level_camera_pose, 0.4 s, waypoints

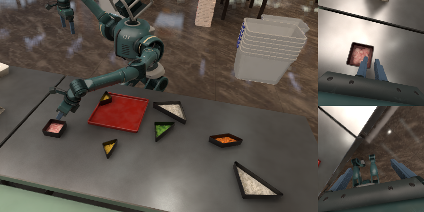R -506 582 1350, 0 100 0, -66 0 75, 110. L -407 763 784, -55 83 6, 17 4 98, 20. Base. Camera 837, 5 65 76, 100 -7 0
R373646588500600500434500575110 L398691446445583506517504598020 B500500500

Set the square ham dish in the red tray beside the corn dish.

L394696447445583504516506599020
